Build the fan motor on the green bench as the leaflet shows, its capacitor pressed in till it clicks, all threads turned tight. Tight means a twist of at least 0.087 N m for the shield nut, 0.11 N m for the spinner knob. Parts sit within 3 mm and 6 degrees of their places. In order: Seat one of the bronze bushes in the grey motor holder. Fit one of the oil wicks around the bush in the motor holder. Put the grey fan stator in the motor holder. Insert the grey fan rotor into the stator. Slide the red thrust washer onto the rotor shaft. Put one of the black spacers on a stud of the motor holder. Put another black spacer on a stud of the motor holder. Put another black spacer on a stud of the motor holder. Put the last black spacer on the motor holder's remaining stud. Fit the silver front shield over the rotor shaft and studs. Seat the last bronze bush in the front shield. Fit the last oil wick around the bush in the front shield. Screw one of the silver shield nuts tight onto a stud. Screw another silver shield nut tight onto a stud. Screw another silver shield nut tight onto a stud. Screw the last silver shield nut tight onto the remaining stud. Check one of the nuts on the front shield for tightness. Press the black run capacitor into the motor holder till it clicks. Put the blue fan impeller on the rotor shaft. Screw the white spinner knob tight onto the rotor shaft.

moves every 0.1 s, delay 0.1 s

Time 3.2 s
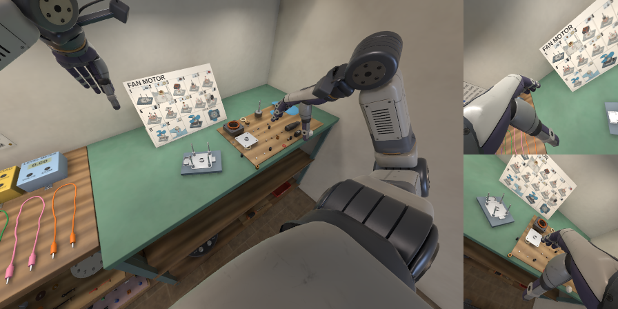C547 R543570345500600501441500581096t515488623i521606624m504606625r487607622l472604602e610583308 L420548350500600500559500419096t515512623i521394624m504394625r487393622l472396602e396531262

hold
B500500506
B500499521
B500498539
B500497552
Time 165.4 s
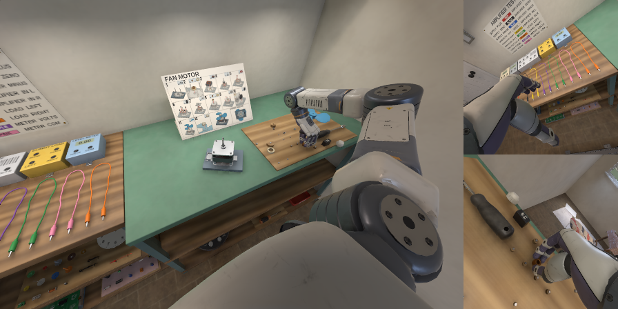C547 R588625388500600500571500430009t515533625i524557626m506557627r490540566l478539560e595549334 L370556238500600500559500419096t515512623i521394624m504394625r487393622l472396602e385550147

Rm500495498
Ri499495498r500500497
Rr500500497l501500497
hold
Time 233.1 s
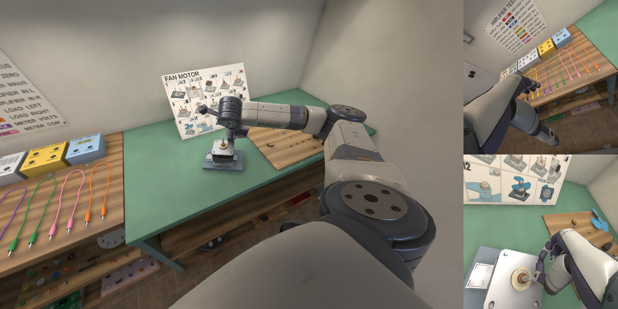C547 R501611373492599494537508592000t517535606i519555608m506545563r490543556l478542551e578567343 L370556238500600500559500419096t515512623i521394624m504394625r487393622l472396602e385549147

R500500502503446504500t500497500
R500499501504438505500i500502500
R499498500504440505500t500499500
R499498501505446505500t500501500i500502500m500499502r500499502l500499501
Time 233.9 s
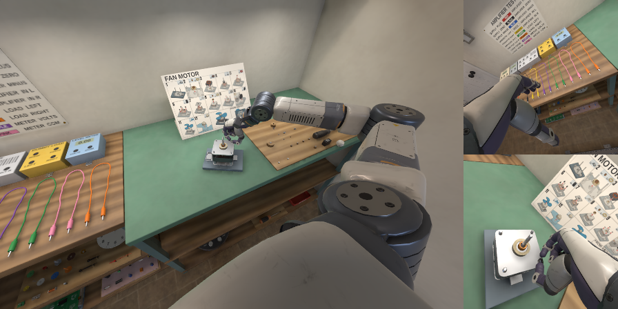C547 R500611373493600493422499562004t517533606i518560608m506543568r490541559l478540554e599559330 L370556238500600500559500419096t515512623i521394624m504394625r487393622l472396602e385549147

R498501500503454504500m500500502r500500504l500500503e488504510
R498501500504453504500m500500502r500499503l500500503
R499500500503457504500m500500502r500500502l500500502
R499500499502472503500t500500501r500500502
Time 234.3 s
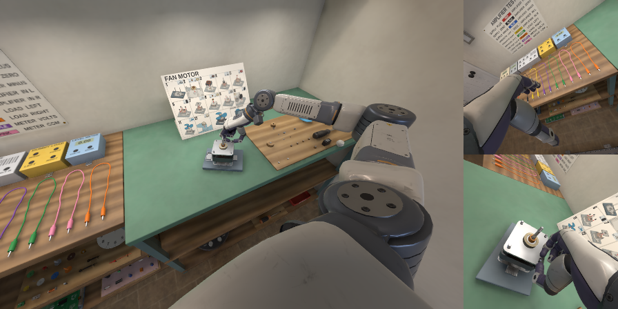C547 R500612373493600493401493509004t517533606i518561608m506543572r490540564l478539558e595561332 L370555238500600500559500419096t515512623i521394624m504394625r487393622l472396602e385549147

Rl501500501
hold
R500500500500500500500
Rt500502500i500498500
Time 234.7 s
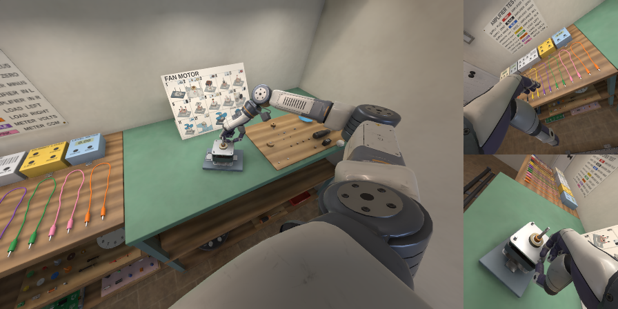C547 R500611373492599493402491484004t517533606i518561608m506543574r490540566l479539559e592563335 L370555238500600500559500419096t515512623i521394624m504394625r487393622l472396602e385549147

Rt500505500i500495500
hold
Rt500499500i500495500
Ri500499499
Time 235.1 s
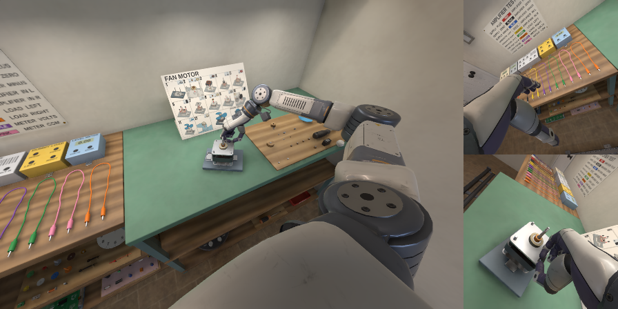C547 R500611373492599493402491484000t517535607i518557608m506543574r490540566l479539560e592563335 L370555238500600500559500419096t515512623i521394624m504394625r487393622l472396602e385549147

R500501500500505499500t501502498i501497498m500500499r500500499l500500499
R500501501499511499500t501507496i501495496m500500497r500500497l500500497
R501501501498523498500t501509496i501493497
R501501501497535497500m500500497r500500497
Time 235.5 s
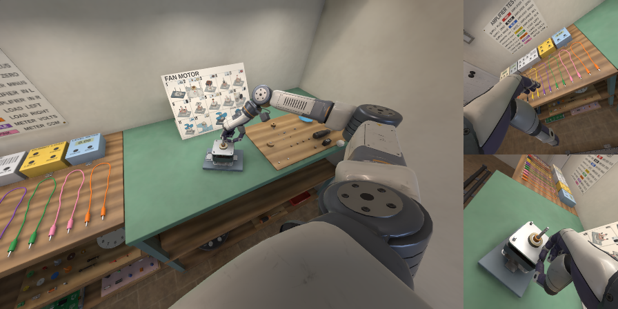C547 R500611373492599493401492490000t517535606i519556607m506543573r490540565l479539559e593562334 L370556238500600500559500419096t515512623i521394624m504394625r487393622l472396602e385549147

R502500500497543497500t501508496i501493497m500500497r500500497l501501498
R502500500497545497500m500500497l501501498
R502501500497544497500t501508496m500500497r500500497l501501498
R501500500496544497500m500500497r500500497l500500498
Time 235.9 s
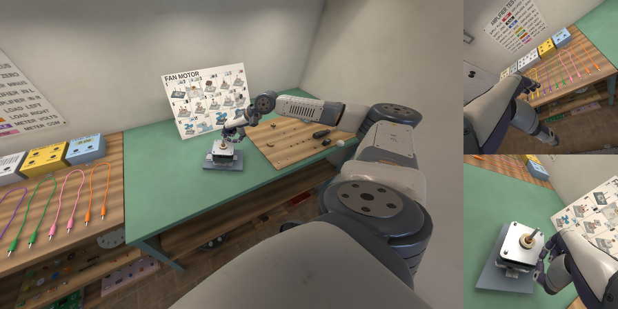C547 R500612374492599493408496539000t518536606i519556608m507543569r490540561l479540556e599559330 L370556238500600500559500419096t515512623i521394624m504394625r487393622l472396602e385549147

R501500500496546497500
R501500500496548497500i502492496m500500497r500501497l500500498
R501501500496552496500
R501501500495559495500
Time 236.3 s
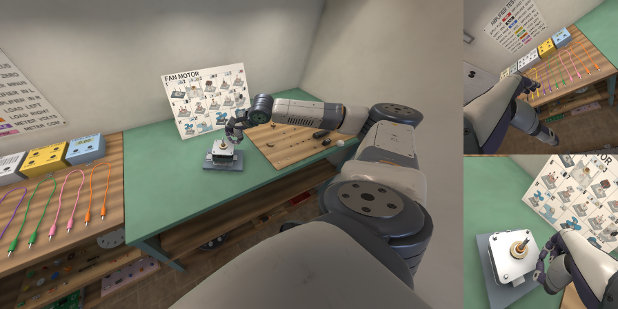C547 R500612373492599493445502584000t517536606i519555607m507543566r490540559l479540553e598560331 L370555238500600500559500419096t515512623i521394624m504394625r487393622l472396602e385549147

R501500500495562495500t501508496i500493496m500501498r499501499l500501499
R500500499496560495500
R500500499497544495500
R501500500498524497500m500501499r500501499l500501499
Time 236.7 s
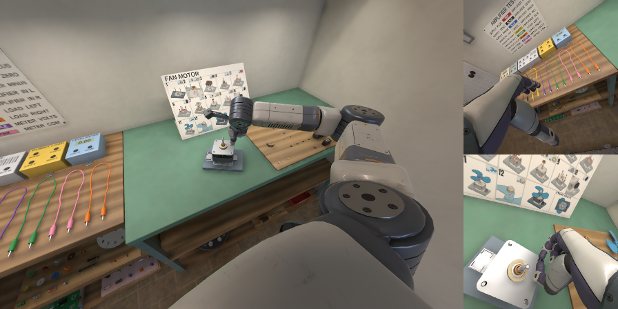C547 R501611373491599494517508598000t516535606i519555607m507544563r490542557l479541552e584566340 L370556238500600500559500419096t515512623i521394624m504394625r487393622l472396602e385549147

Rt502507497i501495497m500501500
hold
R501501501498500499500t502508496i501494496m500500501
hold
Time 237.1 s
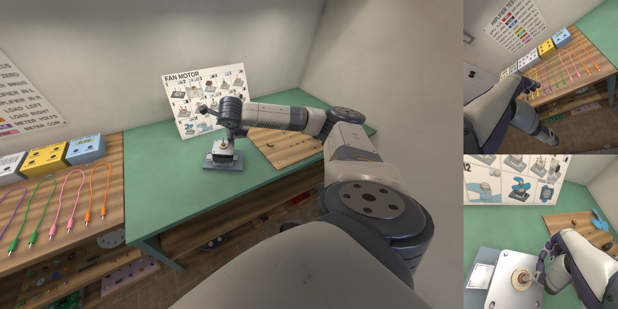C547 R501611373491599495538508592000t516535606i519555608m507545563r490542556l478542551e578568342 L370556238500600500559500419096t515512623i521394624m504394625r487393622l472396602e385549147

hold
Rt502506497i501495497
R501501501499497500500t500502499i500499499
R501501501500481501500t500499500i500501500e517491493
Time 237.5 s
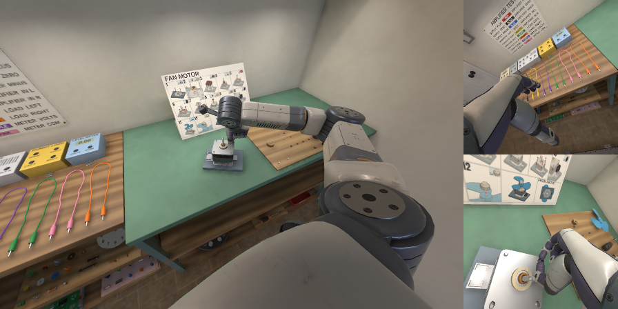C547 R501611373492599494538509592000t516535606i519555608m507545563r490542556l478542551e578568342 L370556238500600500559500419096t515512623i521394624m504394625r487393622l472396602e385549147

R500500502502462502500t500496500i500504500
R500500502503445503500
R499499502504438504500
R500499501504440505500t500501500i499503500m500500501r500500501l500500501
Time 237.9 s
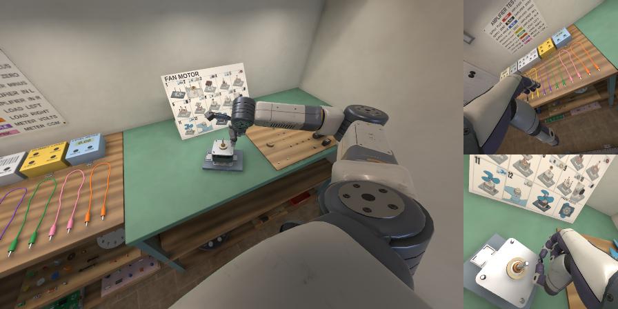C547 R501612373493599493488506599005t516532606i519558608m507545564r490542556l478542551e587564338 L370556238500600500559500419096t515512623i521394624m504394625r487393622l472396602e385549147

R499498500504446505500
R499498500504451505500m500499504r500498503l500500502
R499499501504453505500t501501500m500499506r500497504l501498504
R499500501504454505500m500499507r500499506l500498503
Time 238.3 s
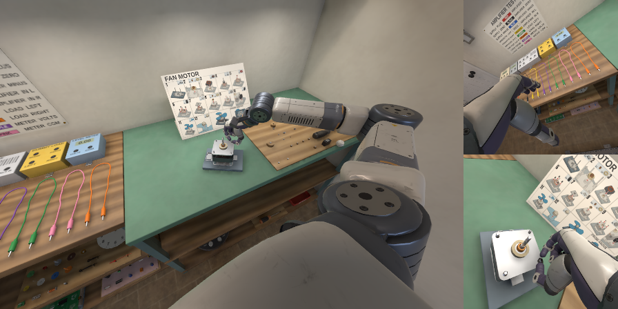C547 R500611373493600493427500569005t516533606i518561608m507544566r490541558l478542552e598560330 L370556238500600500559500419096t515512623i521394624m504394625r487393622l472396602e385549147

R499501501503455504500m500500506r500500504l501498505
R498501500503454504500m500499503r500500502
R498501500503453504500m500500502r500500502l501499503e483509513
R498500500503457505500m500500502r500500502l500500502
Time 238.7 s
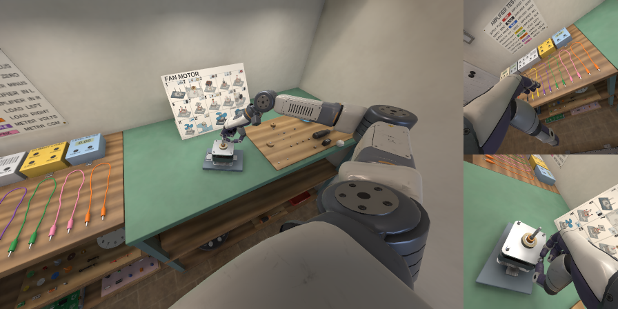C547 R500612373493600493402494516004t517533606i518561608m507543573r490540563l479539558e597561331 L370556238500600500559500419096t515512623i521394624m504394625r487393622l472396602e385549147

R499500500502472503500r500500502
R499500500501488502500r500500502l500500501
hold
hold
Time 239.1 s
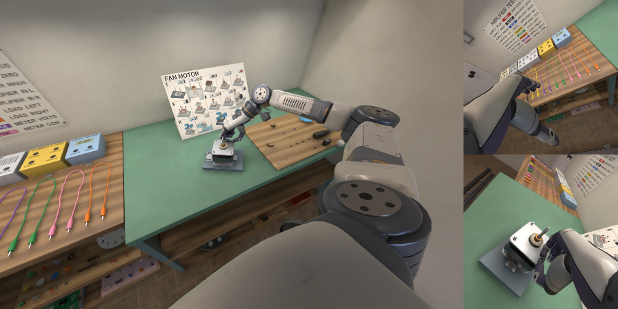C547 R500611373492599493402490484004t517533606i518561608m507543574r490540565l478539559e592563335 L370556238500600500559500419096t515512623i521394624m504394625r487393622l472396602e385549147

Rt500499500i500498500
Ri501495500
R500500500500501499500
R500500500500502499500i501495500
R501500500500506499500i500495500
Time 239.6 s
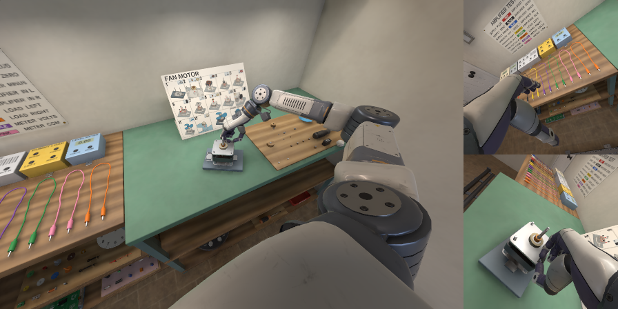C547 R500611373492599493402491484002t517533606i519557608m507543574r490540566l479539559e592564335 L370556238500600500559500419096t515512623i521394624m504394625r487393622l472396602e385549147

R501500501499513499500t500503499i500498498m500500499
R502501501498527498500t501506498i501496497m500500497r500500497l500500497
R502501501497538497500t501508497i501494496l501500497
R502501500497545497500t501505498i501495497m500500497r500500497
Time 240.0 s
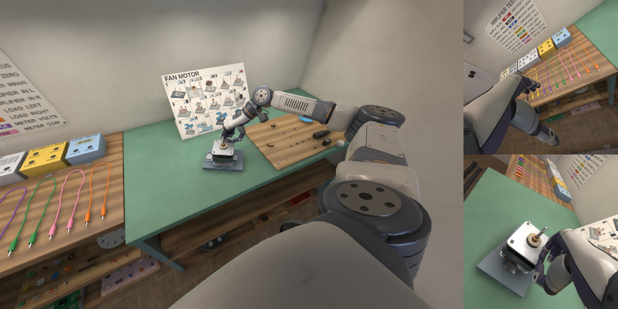C547 R500611373492599493400492501001t517534606i519556608m507543573r490540565l479539559e594562333 L370556238500600500559500419096t515512623i521394624m504394625r487393622l472396602e385549147

R502501500497545497500t501506497i501494496m500500497r500500497l501501497
R502501500497544497500t501507497i501493496m500500497r500500497
R502501500496545497500m500500497
R501501500496547497500m500500497r500500497l500500498
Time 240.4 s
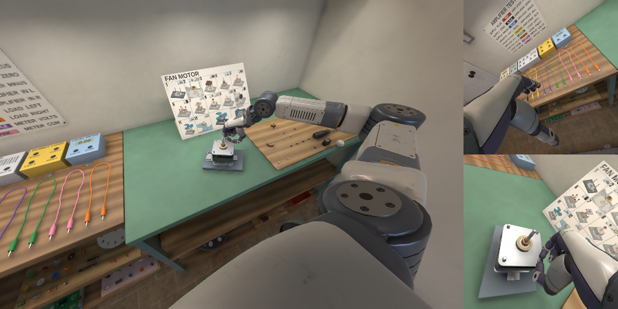C547 R500611374492599493416497555000t517535606i519556607m507544569r490540561l479540555e599559330 L370556238500600500559500419096t515512623i521394624m504394625r487393622l472396602e385549147

R501501500496548496500t501507496m500500497l500500498
R501501499496554495500m500500497r500501497
R501501499495560495500m500500497l500501498
R500501499496562495500
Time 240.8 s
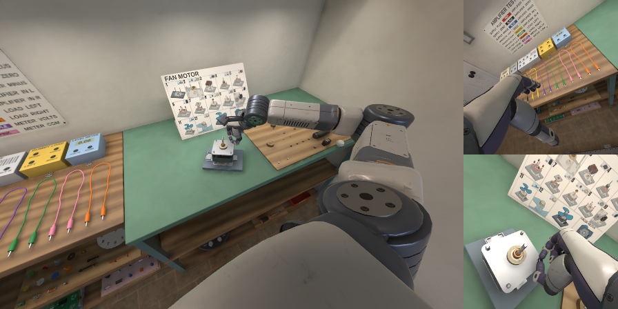C547 R501611374492599493465504594000t517535606i519556607m507544566r490540558l479540553e595562333 L370555238500600500559500419096t515512623i521394624m504394625r487393622l472396602e385549147

R500501499496557495500e451516526
R499501499497538496500m500501499r499501499l500501499
R499501500498518498500
hold
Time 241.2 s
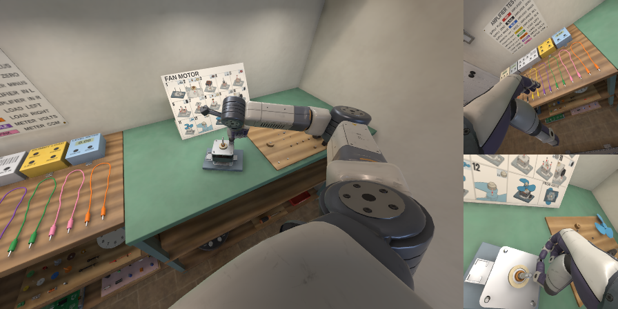C547 R501611373491599494534509594000t517535606i519556607m507544564r490541557l478541551e580567342 L370555238500600500559500419096t515512623i521394624m504394625r487393622l472396602e385549147

Rr500502499
R499501501
Rt501504498i501496498r500501500
Rt500501500i500499500r500499500
R499501501500492500500t500498500i500502500
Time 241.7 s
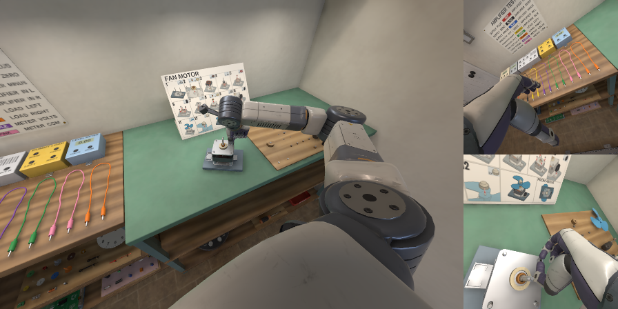C547 R501611373492599494538509592000t517535606i519555607m507545563r490543556l478542551e578568342 L370555238500600500559500419096t515512623i521394624m504394625r487393622l472396602e385549147

R499501502501477501500t500497500i500503500r500499500
R499501502502460502500
R500499501503448504500
R500498500504443505500
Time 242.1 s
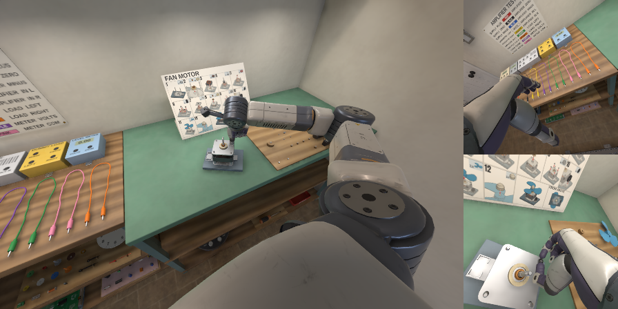C547 R501611373492599493514508599004t516532606i519558607m507545563r490542556l478542551e584566339 L370555238500600500559500419096t515512623i521394624m504394625r487393622l472396602e385549147

R500498500505443505500
R499499501505446505500t500501500i499502500m500499505r500499502l500498504
R498500501504450505500t501501500m500500506r500499506l500499503
R498500501503454505500m499500507r500499505l501498506
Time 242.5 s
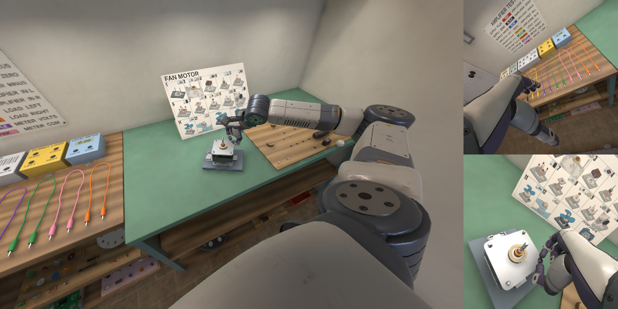C547 R500611373493600493444502583005t516532606i519559607m507544564r490542556l478541551e597561331 L370555238500600500559500419096t515512623i521394624m504394625r487393622l472396602e385549147

R498500501503455504500m499500506l500500503
R499500501504456504500t500501501m500499504r500500502l500500503
R499500500504455504500m500499503r500500502l500500502e490504508
R499500500503465504500m500500502
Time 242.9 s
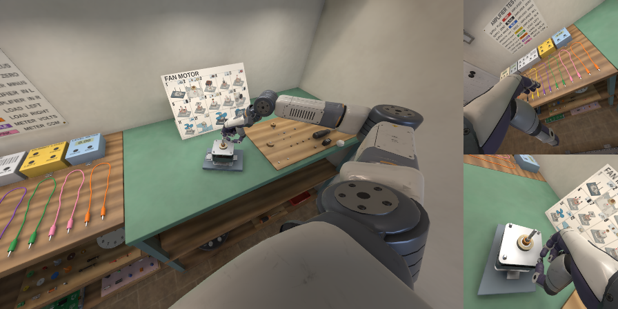C547 R500611373493600493408496538004t517533606i518561607m506543572r490541562l478540556e598560330 L370555238500600500559500419096t515512623i521394624m504394625r487393622l472396602e385549147

R499500500r500500502
R499501500500494501500r500500502l501500501
Rr500500502
Rt501499500r500500502
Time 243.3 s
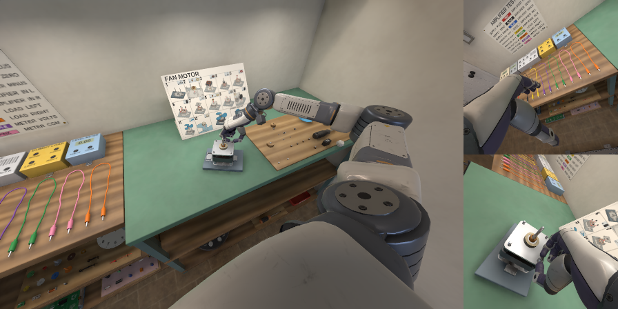C547 R500612373492599494401492508003t517534607i518561607m506543574r490541564l478540558e596562332 L370556238500600500559500419096t515512623i521394624m504394625r487393622l472396602e385549147

Rt501500500i501496501l500499501
Rt500499500
Ri500495500
R500501499500501500500i500494499
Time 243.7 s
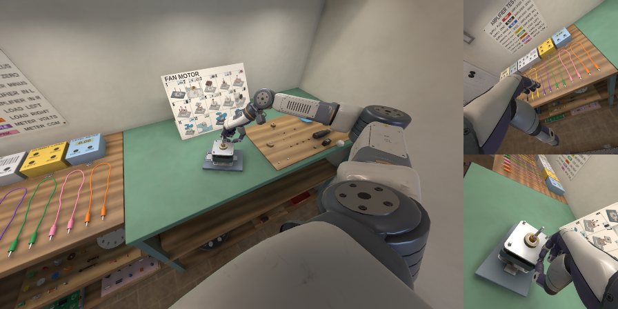C547 R500612373492599493401492508002t517533606i519557608m506543574r490540566l479539559e595562332 L370556238500600500559500419096t515512623i521394624m504394625r487393622l472396602e385549147

R500501500500502500500i500494499
R501501500499506499500t500502500i500498499
R501501500499513499500t501505498i501497497m500500498r500500498l500501498
R502501500498526498500t501508496i501494495m500500497r500500497l501500497
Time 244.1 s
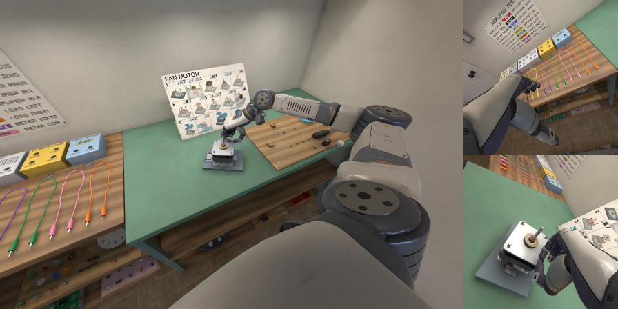C547 R500612373492599493401493513001t517534606i519555608m506543574r490540566l479539560e596562332 L370556238500600500559500419096t515512623i521394624m504394625r487393622l472396602e385549147

R502501500497536497500t502508496i502492495
R502500500497542497500i502491495m500500497r500500497l501501497
R501500500497544497500m500500497r500500497l501501498
R501500500497546497500t501507497i501492496m500500497l500500498
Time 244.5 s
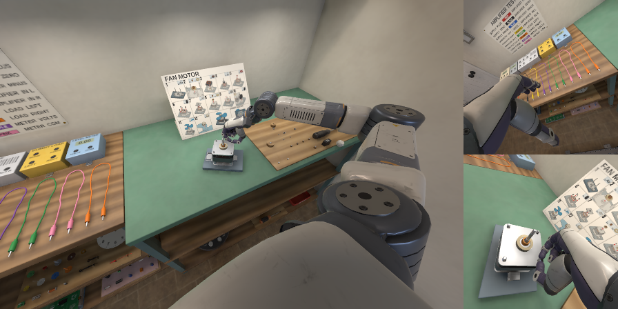C547 R500612373492599493417498555000t517535605i520555608m506543570r490540562l479540556e599560330 L370556238500600500559500419096t515512623i521394624m504394625r487393622l472396602e385549147

R501500500496548496500m500500497r500500497l500500498
R501501500496551496500
R501501500496555496500m500500497r500501497l500501498e471512521
R501501499496558495500t502509496i501491495m500500497l500501498
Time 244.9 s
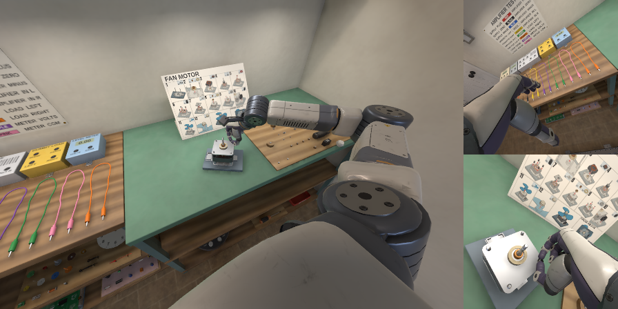C547 R501612373492599493465504594000t517535606i520555608m506544567r490540559l479540554e596561332 L370556238500600500559500419096t515512623i521394624m504394625r487393622l472396602e385549147

R501501499495555495500
R501501499495549495500m500501498r499501498
R501501499497532496500l500501499
R501501500498515497500
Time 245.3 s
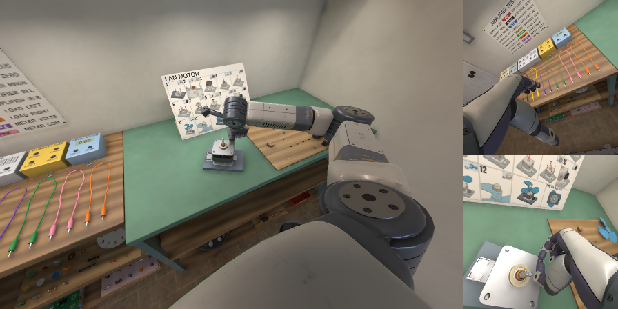C547 R501611373491599494531509595000t516535606i519554609m506544564r490542557l479541552e582567341 L370556238500600500559500419096t515512623i521394624m504394625r487393622l472396602e385549147

R501502500
Rm500501499r500501499
hold
hold
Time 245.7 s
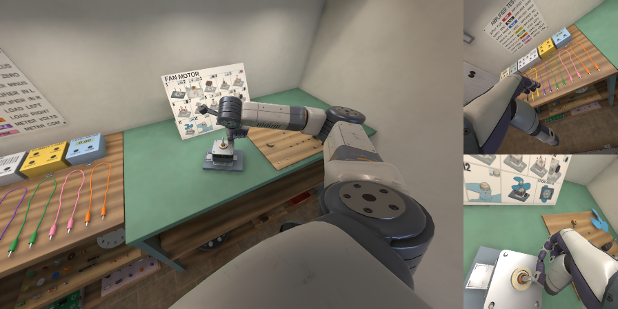C547 R501611373492599494538508592000t516535606i519554609m506545563r490542556l478542551e578568342 L370556238500600500559500419096t515512623i521394624m504394625r487393622l472396602e385549147

Rt503507496i501493495
R501501500499497500500t501503499i500497498
R500501501500481501500t500499500i500501500
R500501501501463502500t500497501i500503500
R500501501503446503500t500495500i500505500
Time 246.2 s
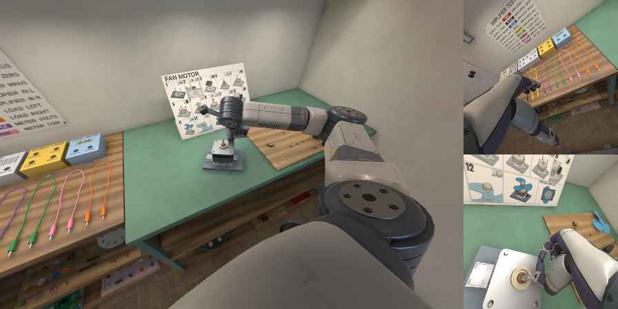C547 R501611373492599494531508595000t516535606i519554609m506545562r490543556l478542551e580567341 L370556238500600500559500419096t515512623i521394624m504394625r487393622l472396602e385549147

R499500501504437504500t500496500
R498499502504439504500t500499500
R498498501504446505500t500502500i500502501
R498499501504451505500i500502501
